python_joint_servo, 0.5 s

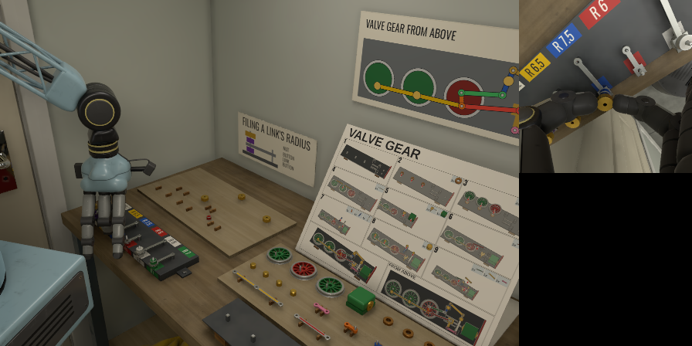R joints -60 61 -59 124 -102 -50 -70, 570 110 44, 0 0 -100, -95 -31 0, 16, tips 0 -21 157, 30 109 169, 0 18 160, -30 105 171. Torso joints 598. Base. Camera -212 -430 612, 87 23 -44, 26 -97 1
arm.servo_j([-1.039, 1.061, -1.030, 2.169, -1.772, -0.869, -1.227])
arm.gripper.move(0.016)
arm.move_thumb(0.000, -0.021, 0.157)
arm.move_index(0.030, 0.109, 0.169)
arm.move_middle(0.000, 0.018, 0.160)
arm.move_ring(-0.030, 0.105, 0.171)
torso.move(0.598)
base.move(0.000, 0.000, 0.000)

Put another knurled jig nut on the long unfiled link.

arm.servo_j([-1.058, 1.092, -1.057, 2.167, -1.748, -0.904, -0.748])
arm.gripper.move(0.001)
arm.move_thumb(0.000, -0.019, 0.156)
arm.move_index(0.030, 0.113, 0.166)
arm.move_middle(0.000, 0.014, 0.158)
torso.move(0.597)
